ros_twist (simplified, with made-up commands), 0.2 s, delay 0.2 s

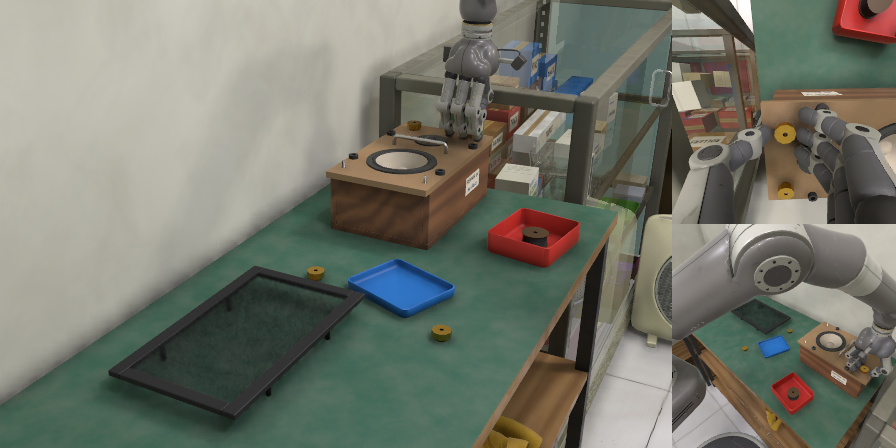R 524 -459 149, 1 3 -100, 33 94 3, 33, tips 0 -29 176, 30 27 178, 0 27 178, -30 27 178. Base. Camera 378 1218 683, 22 -88 -41, -97 -24 -1

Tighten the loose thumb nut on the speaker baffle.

twist: {linear: {x: 0.000, y: 0.000, z: 0.000}, angular: {x: 0.00, y: 0.00, z: 0.00}}
gripper: {position: 0.020}
thumb: {thumb_x: 0.000, thumb_y: 0.010, thumb_z: 0.000}
index: {index_x: 0.000, index_y: -0.008, index_z: 0.000}
middle: {middle_x: 0.000, middle_y: 0.000, middle_z: 0.000}
ring: {ring_x: 0.000, ring_y: -0.007, ring_z: 0.000}
cmd_vel: {linear: {x: 0.000, y: 0.000}, angular: {z: 0.00}}
